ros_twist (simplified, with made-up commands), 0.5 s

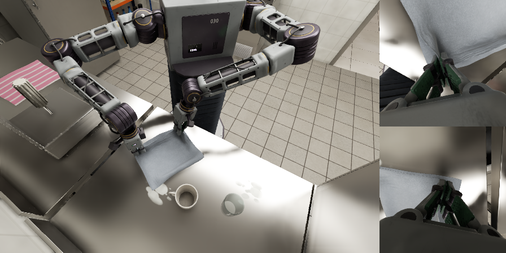R 477 -388 43, 1 0 -100, -98 -18 -1, 2. L 406 -197 39, 3 -27 -96, 35 -90 26, 2. Camera 847 -264 705, -55 15 -82, 24 97 2

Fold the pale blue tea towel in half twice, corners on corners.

right_twist: {linear: {x: -0.011, y: 0.000, z: 0.003}, angular: {x: 0.00, y: 0.00, z: 0.00}}
right_gripper: {position: 0.000}
left_twist: {linear: {x: -0.005, y: -0.001, z: -0.001}, angular: {x: 0.01, y: -0.01, z: 0.00}}
left_gripper: {position: 0.000}
